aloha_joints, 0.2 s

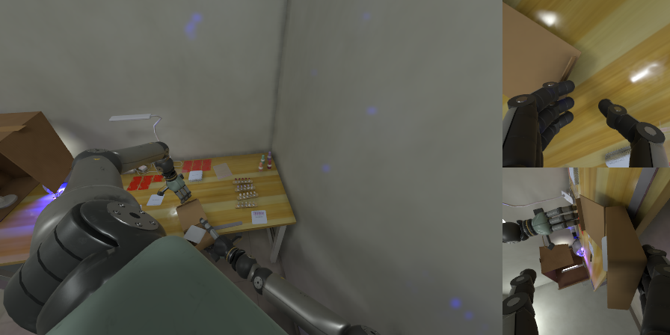R joints 32 -9 -103 64 7 4 -135, 269 404 861, 3 97 -24, -16 -23 -96, 126, tips 0 -75 145, 23 74 147, 0 74 147, -23 74 147. L joints 27 76 -55 55 -63 10 -21, 340 689 821, 0 -10 -100, -6 99 -10, 30, tips 0 25 145, 23 -23 147, 0 -23 147, -23 -23 147. Torso joints 842. Camera 120 54 1573, 58 43 -69, 60 -80 0
[0.475, 1.325, -0.958, 0.961, -1.094, 0.167, -0.365, 0.24, 0.000, 0.025, 0.145, 0.023, -0.023, 0.147, 0.000, -0.023, 0.147, -0.023, -0.023, 0.147, 0.551, -0.151, -1.800, 1.125, 0.118, 0.077, -2.350, 1.00, 0.000, -0.075, 0.145, 0.023, 0.074, 0.147, 0.000, 0.074, 0.147, -0.023, 0.074, 0.147, 0.842]

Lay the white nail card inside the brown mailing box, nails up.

[0.453, 1.382, -0.951, 1.067, -1.077, 0.145, -0.363, 0.24, 0.000, 0.025, 0.145, 0.023, -0.023, 0.147, 0.000, -0.023, 0.147, -0.023, -0.023, 0.147, 0.551, -0.150, -1.801, 1.126, 0.119, 0.076, -2.350, 1.00, 0.000, -0.075, 0.145, 0.023, 0.074, 0.147, 0.000, 0.074, 0.147, -0.023, 0.074, 0.147, 0.842]
